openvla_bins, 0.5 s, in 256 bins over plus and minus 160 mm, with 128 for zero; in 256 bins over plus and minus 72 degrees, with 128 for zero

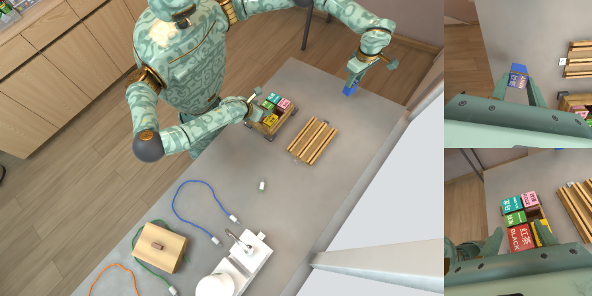R 162 -164 916, 63 -19 76, 69 59 -42, 66. L 510 -259 878, 17 43 89, -84 54 -10, 37. Base. Camera 870, -17 -43 -89

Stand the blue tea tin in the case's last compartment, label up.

71 199 105 132 138 146 152 36 147 119 136 150 173 71 128 128 128
